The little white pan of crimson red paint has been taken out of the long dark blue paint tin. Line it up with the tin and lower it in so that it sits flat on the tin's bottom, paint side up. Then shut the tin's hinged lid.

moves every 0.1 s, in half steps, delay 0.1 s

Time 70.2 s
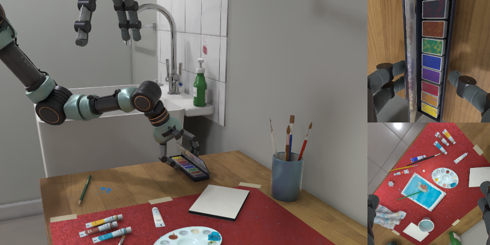C515 R469508420500600500539500592126t500425646i512574647m488574647e392471418 L501606536545587520420549465052t500535645i512466646m488466646e401568551

L474484489486498527500t500506500i500494500m500494500
L472496490488500528500t500504500i500496500m500496500
L476502490489500526500t500504500i500496500m500496500
L480504491489500526500
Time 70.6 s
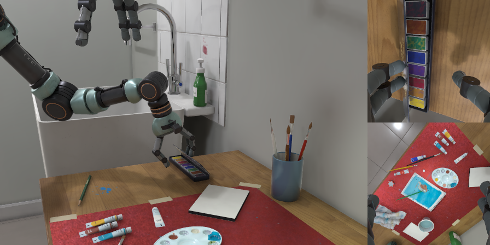C515 R469508420500600500539500592126t500425646i512574647m488574647e392471418 L496604534527596512413529461062t500540645i512461646m488461646e405564552

L483506493488500528500
L487504495489500526500
L491502496489500526500
L493502497490500524500
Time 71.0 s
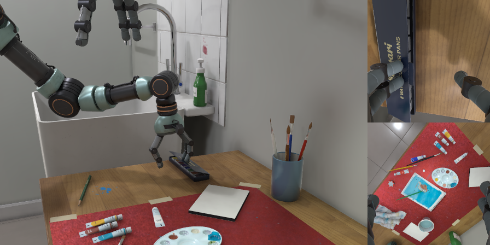C515 R469508420500600500539500592126t500425646i512574647m488574647e392471418 L492606532507600503409508460066t500542645i512459646m488459646e411561550

L494502498494500515500
L496504498498500506500
L496508500
L496512500
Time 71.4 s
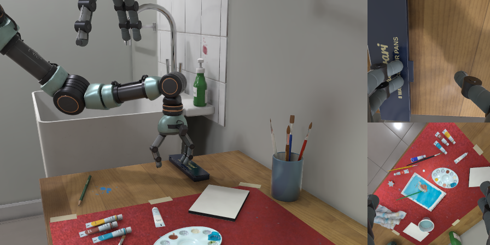C515 R469508420500600500539500592126t500425646i512574647m488574647e392471418 L492607532498600499409498460066t500542645i512459646m488459646e415558548

L496516500
L496518500i500499501m500499501
L496518500
hold
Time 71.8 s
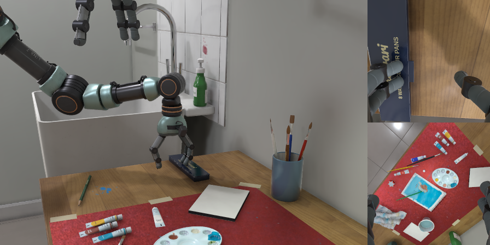C515 R468508420500600500539500592126t500425646i512574647m488574647e392471418 L492607532500600499408499460066t500542645i512459646m488459646e415559548

hold
L494482499m500498502
L491452501499500502500i500498502
L491434501501500487500i500500501
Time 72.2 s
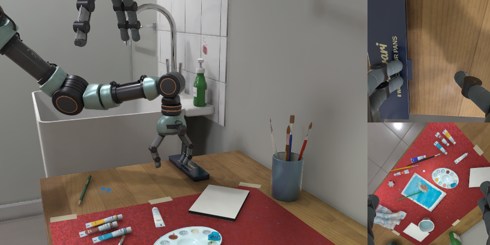C515 R469508420500600500539500592126t500425646i512574647m488574647e392471418 L492605532499600499409499460067t500542645i512458647m488458647e415559548

L482436501500500474500i500501500m500501499
L472442499502500460500i500501499
L468448499502500449500
L461454499502500444500
